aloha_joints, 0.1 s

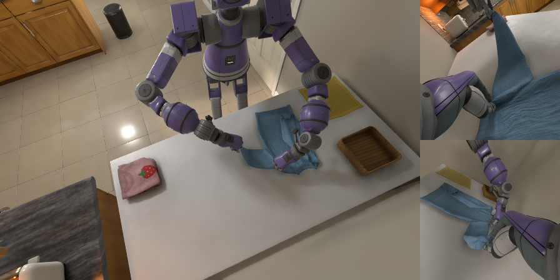R joints 84 44 -82 97 95 -46 -34, 474 -54 947, 2 10 -99, 23 97 10, 0, tips 17 41 123, 17 57 124, 6 45 63, -11 43 56. L joints 73 34 -74 58 -78 50 116, 549 155 821, 0 0 -100, -34 94 0, 0, tips 16 -40 123, 17 -56 124, 7 -45 63, -10 -43 56. Torso joints 494. Base. Camera 888 -149 1833, -47 -2 -88, 13 99 -9
[1.274, 0.593, -1.296, 1.020, -1.355, 0.870, 2.027, 0.00, 0.016, -0.040, 0.123, 0.017, -0.056, 0.124, 0.007, -0.045, 0.063, -0.010, -0.043, 0.056, 1.469, 0.765, -1.436, 1.689, 1.662, -0.797, -0.600, 0.00, 0.017, 0.041, 0.123, 0.017, 0.057, 0.124, 0.006, 0.045, 0.063, -0.011, 0.043, 0.056, 0.494, 0.000, 0.000, 0.000]

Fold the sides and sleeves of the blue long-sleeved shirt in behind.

[1.280, 0.590, -1.294, 1.012, -1.352, 0.877, 2.024, 0.00, 0.020, -0.072, 0.106, 0.022, -0.024, 0.106, 0.007, -0.045, 0.063, -0.010, -0.043, 0.056, 1.475, 0.757, -1.432, 1.684, 1.670, -0.806, -0.599, 0.00, 0.020, 0.072, 0.106, 0.022, 0.025, 0.106, 0.006, 0.045, 0.063, -0.011, 0.043, 0.056, 0.494, 0.000, 0.000, 0.000]
